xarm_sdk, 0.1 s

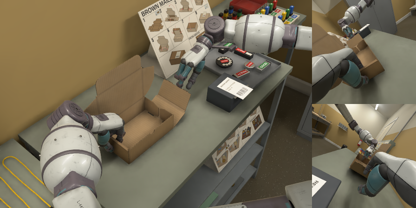R 744 -208 76, 1 45 -89, 4 89 45, 26, tips 22 25 153, 22 90 155, 8 54 93. L 765 154 38, 0 -11 -99, 5 99 -11, 0, tips 22 -42 153, 26 -65 152, 9 -57 76. Base. Camera 141 670 952, 48 -56 -68, -76 -65 0
right.set_servo_cartesian([743.9, -208.0, 76.0, 153.3, -0.4, 177.8])
right.set_gripper_position(189)
right.move_thumb(21.7, 25.4, 152.9)
right.move_index(22.0, 90.2, 154.7)
right.move_middle(8.4, 54.3, 92.8)
left.set_servo_cartesian([764.7, 154.0, 37.6, -173.6, 0.6, 177.1])
left.set_gripper_position(0)
left.move_thumb(22.3, -41.5, 152.7)
left.move_index(25.8, -65.5, 152.2)
left.move_middle(8.8, -56.5, 76.5)
base.move(0.0, 0.0, 0.0)

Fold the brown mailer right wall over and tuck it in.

right.set_servo_cartesian([747.4, -175.1, 84.7, 149.0, -0.2, 177.8])
right.set_gripper_position(191)
right.move_thumb(21.7, 25.3, 152.8)
right.move_index(21.8, 90.4, 154.7)
right.move_middle(8.3, 54.3, 93.3)
left.set_servo_cartesian([765.1, 153.9, 30.4, -173.3, 0.1, 177.0])
left.move_thumb(24.1, -63.8, 145.5)
left.move_index(28.1, -50.9, 145.8)
left.move_middle(8.7, -55.3, 78.7)
